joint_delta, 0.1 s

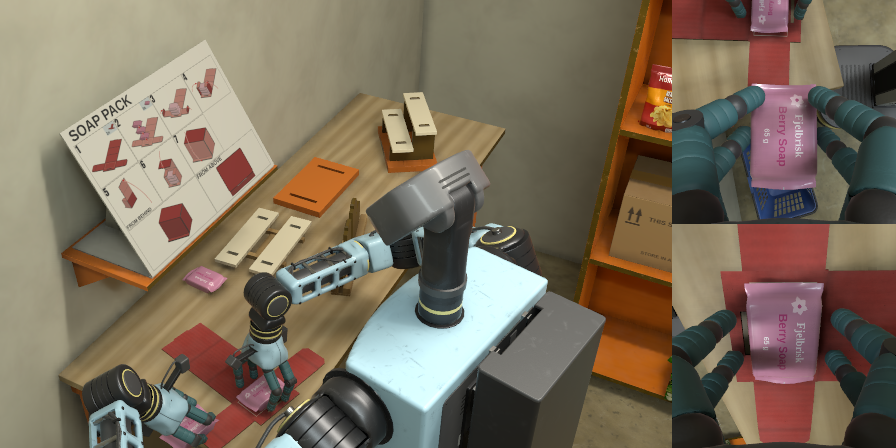R joints 63 20 -81 98 66 -84 77, 417 15 825, 1 14 -99, 100 -4 0, 69, tips 19 -42 131, 19 42 131, -19 43 131, -19 -42 131. L joints 23 67 -26 118 100 -78 35, 399 195 920, -1 -59 -81, -100 2 0, 30, tips 19 25 130, 19 -21 129, -19 -33 131, -19 33 131. Torso joints 674. Base. Camera -372 733 2021, 51 -61 -60, -77 -64 -1

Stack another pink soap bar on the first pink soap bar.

R524503525525527463512501t500500500i500500500m500500500r500499500 L500500500500500500500499t500500500i500500500m500511498r500489498 B500500500
